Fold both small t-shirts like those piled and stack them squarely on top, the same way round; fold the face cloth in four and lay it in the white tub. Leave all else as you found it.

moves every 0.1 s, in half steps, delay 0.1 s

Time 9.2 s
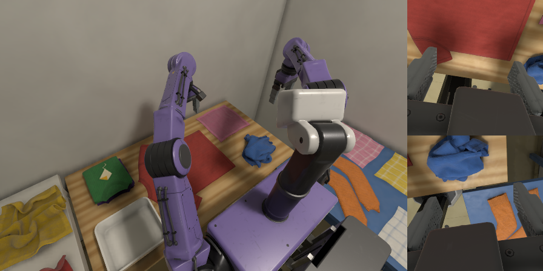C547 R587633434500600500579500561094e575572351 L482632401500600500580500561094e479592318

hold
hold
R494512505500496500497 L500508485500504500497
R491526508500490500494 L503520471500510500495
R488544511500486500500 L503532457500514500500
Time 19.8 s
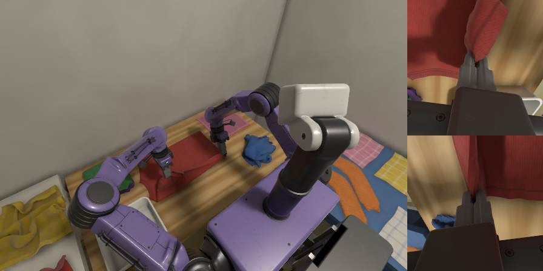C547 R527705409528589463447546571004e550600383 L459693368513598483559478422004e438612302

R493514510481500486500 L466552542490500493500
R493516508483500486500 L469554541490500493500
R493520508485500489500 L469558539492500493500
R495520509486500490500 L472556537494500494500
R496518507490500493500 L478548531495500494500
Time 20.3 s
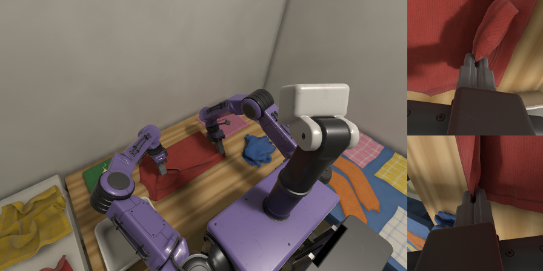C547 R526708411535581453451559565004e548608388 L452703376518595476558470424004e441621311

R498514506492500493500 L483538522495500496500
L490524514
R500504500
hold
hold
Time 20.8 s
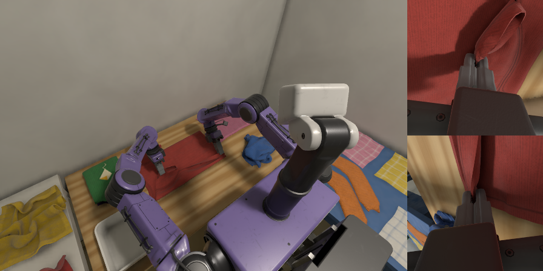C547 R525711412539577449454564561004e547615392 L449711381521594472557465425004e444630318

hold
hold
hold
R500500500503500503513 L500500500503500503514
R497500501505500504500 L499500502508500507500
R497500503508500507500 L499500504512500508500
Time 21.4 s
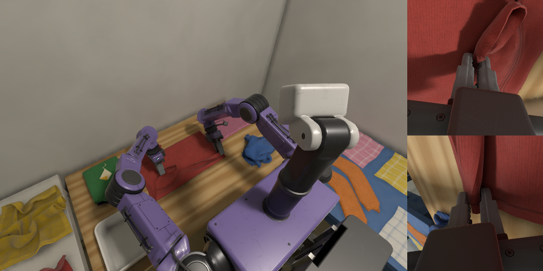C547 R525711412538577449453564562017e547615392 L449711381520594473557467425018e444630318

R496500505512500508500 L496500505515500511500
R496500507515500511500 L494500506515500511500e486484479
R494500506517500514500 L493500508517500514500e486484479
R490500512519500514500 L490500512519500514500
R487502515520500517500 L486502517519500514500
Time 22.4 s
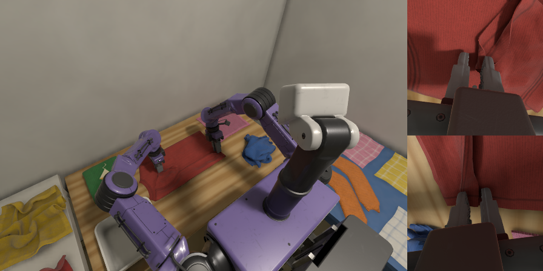C547 R519712419518595475443531576017e548603384 L443712388503600497560496420018e441625313

R475502532524500518506 L482502526506500506505
R479494529521500515500 L486494519
R479484527519500514511 L490486514502500501506
R480470525515500511500 L491470510502500501500
R480458523514500510505 L493458508502500501506
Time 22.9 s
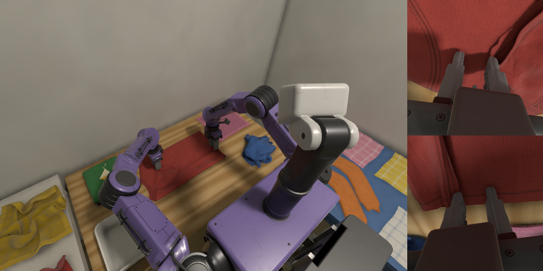C547 R515710426507599490440512579028e549599381 L440710393500600500560500420029e442625314

R481446521512500510500 L493444508
R483438522512500510505 L495438509500500500505
R485436521510500507500 L496436507
R488440519508500507506 L496438505500500500506e502480494
R490448514507500504500 L497448503
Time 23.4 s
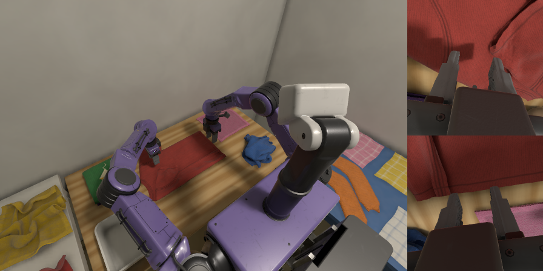C547 R511698430501600498440502580044e552593378 L439698394500600500560500420046e443620314

R493458510 L497458501
R494474505 L500474500
hold
R499496502
hold
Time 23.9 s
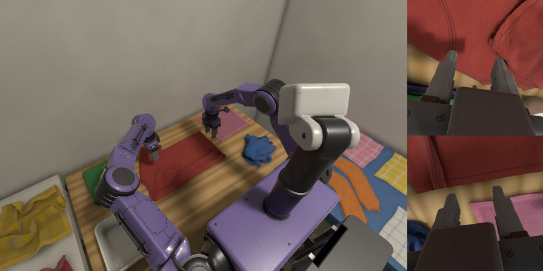C547 R510693431500600500440500580044e553591376 L439693394500600500560500420046e443618313

hold
hold
L500500500 B504500500
B516500500
B533500502
B547501507
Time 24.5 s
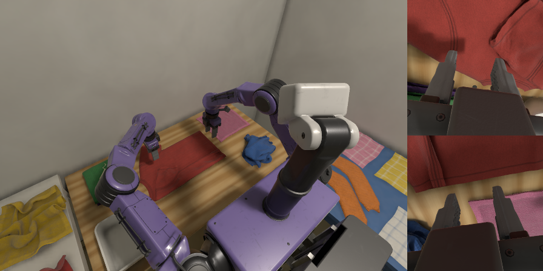C547 R511692434500600500441500581044e551591381 L439692398500600501559501419046e440618319

B553501511
B551501509
B541501508
B524501507
hold
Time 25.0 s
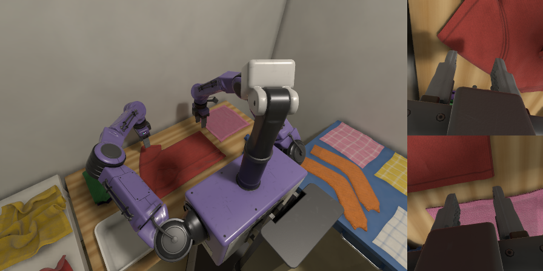C547 R494693454501600499440501580044e537591399 L423694417500600500560500420046e427618335

hold
hold
hold
hold
hold
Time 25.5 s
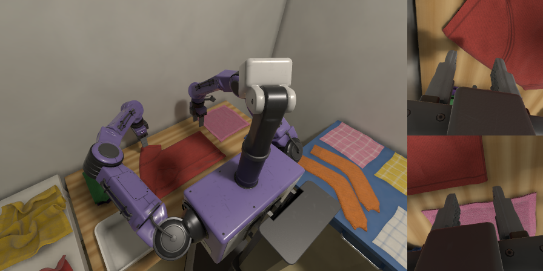C547 R493692453500600500439500579044e536591398 L422693415500600500561500421046e427618334

hold
hold
hold
hold
hold
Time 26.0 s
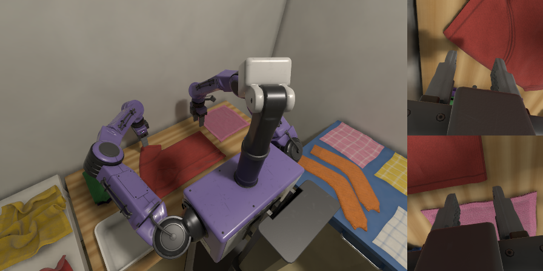C547 R494693453500600500440500580044e536591398 L422693416500600500561500420046e427618335

hold
R501512498 L496510505 B500500500
R503524497500500500497 L492524512500500500497
R504542495 L488540519
R506550495 L485550522
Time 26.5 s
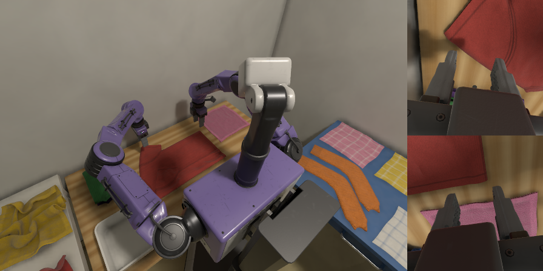C547 R494695453500600500440500580041e536592399 L422695417500600500561500420043e427621337

R506556495 L484556524
R506556495 L485556522500500500497
R504554495 L488554519
R503550497 L491548514
R503544497 L495544509
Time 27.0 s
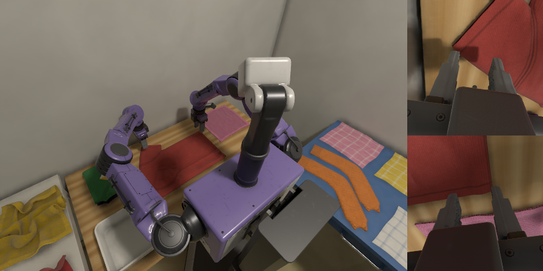C547 R495706452500600500440500580041e533597403 L419706422500600499561499420040e430629342

R501536498 L497538503
R501532498 L499534502
R500528500 L500530500
R500524500 L500524500
R500518500 L500516500
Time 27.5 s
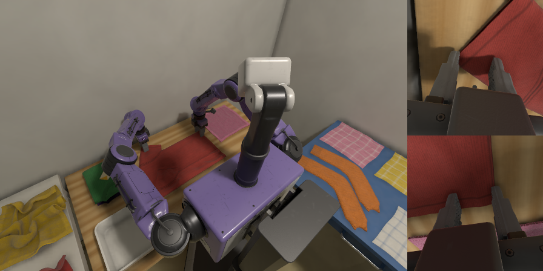C547 R495714452500600500440501580041e532600405 L418714423500600500560500420040e431634344

R501510498 L501510498
R503504497502500501490 L502504494500500500492
R504504495500500500490 L504504495500500500500
R504504495500500500497 L504504493500500500490
R504504495 L504504495500500500497
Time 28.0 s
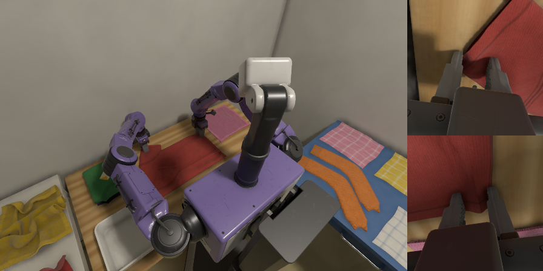C547 R495715451500600500440500580029e532600405 L418715422500600500561500420026e431633343

R504504495500500500494 L504504493500500500497
R506504494 L506504494
R504504493500500500496 L506504494500500500495
R504504493
R504504495500500500494 L504504495498500499495
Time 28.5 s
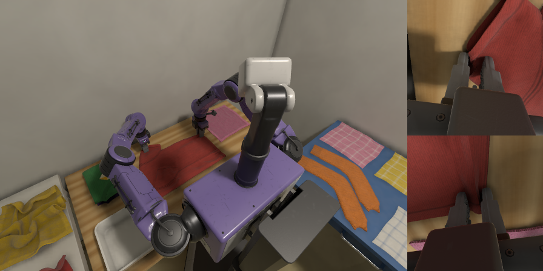C547 R496715450500600500440500580019e532600404 L419715421500600501561501420018e430632342

R506504494 L504504493
R506504495500500500496 L504504493498500499496e494502494
R506504494 L504504493500500500500
R504504493500500500497 L504504493500500500497
R504504493 L506504494
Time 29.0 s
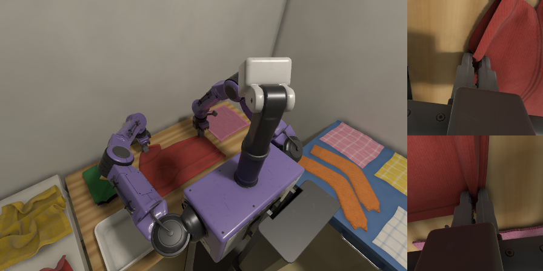C547 R497715449500600501440500580004e532599404 L420715420500600500561500420005e428631341

R504504493498500499503
R504504495 L503504497
hold
hold
R501504498500498500495
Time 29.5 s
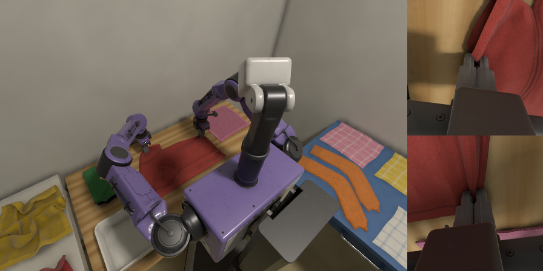C547 R498715448500600500440500580006e532598403 L421715419500600500561500420005e428631341

hold
hold
hold
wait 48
R501500498500500500500 L503498497
R501496498501500503500 L504490495500500500500
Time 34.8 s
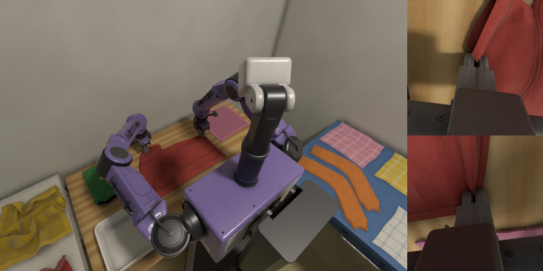C547 R498715448500600500439500579004e532598403 L421715419500600500561500420005e428631341

R501490498505500504500 L507478492502500501500
R503484499506500506500e503482482 L507468490
R503480497508500507500e505478478 L510460486503500503500
R503476497508500507500 L514456483503500503500
R504478495508500507500 L517452480503500503500
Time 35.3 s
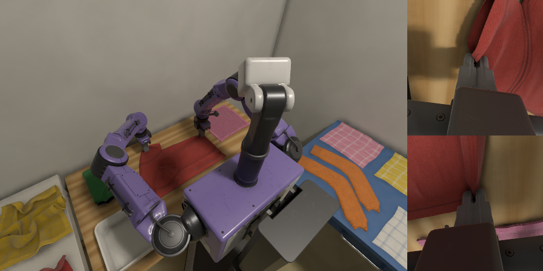C547 R498712448496600505440494579004e534595400 L422709417498600502560502420005e426625337

R504476495510500507500 L520448475503500503500
R506476494510500507500 L525442468503500503500
R507476492512500508500 L528438463505500504500e488446452
R507478490512500510500 L532440458505500504500
R508480488512500510500 L534444456505500504500
